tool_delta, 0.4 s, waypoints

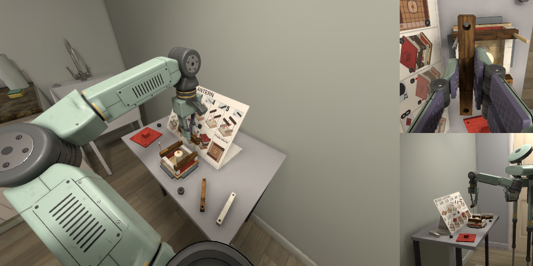R -41 336 412, 0 100 -2, -74 -1 -67, 15. Base. Head 9 39. Camera 1338, 0 63 77, 100 0 0

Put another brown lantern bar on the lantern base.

R466487507501498494495 B500500500
